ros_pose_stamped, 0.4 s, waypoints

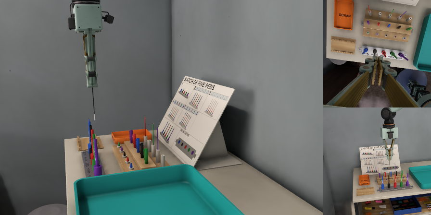R 621 -511 1093, -1 -1 -100, -100 -1 1, 2. Camera -449 -431 1223, 94 -28 -21, -29 -96 -1
pose: {position: {x: 0.6211, y: -0.5106, z: 1.0928}, orientation: {x: 0.712, y: -0.702, z: 0.000, w: 0.008}}
gripper: {position: 0.0023}

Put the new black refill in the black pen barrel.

pose: {position: {x: 0.6313, y: -0.4965, z: 1.0719}, orientation: {x: 0.713, y: -0.702, z: -0.001, w: 0.000}}
gripper: {position: 0.0000}
